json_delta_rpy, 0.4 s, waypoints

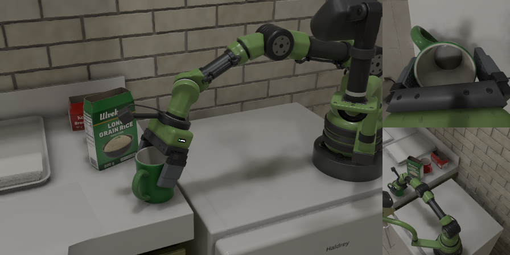R 355 374 62, 25 36 -90, 82 -57 0, 94. Camera -15 1004 518, 37 -81 -44, -91 -41 -1

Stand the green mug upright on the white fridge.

{"arm": {"position": {"x": 0.4, "y": -0.4, "z": 2.5}, "grip": 0.73}}
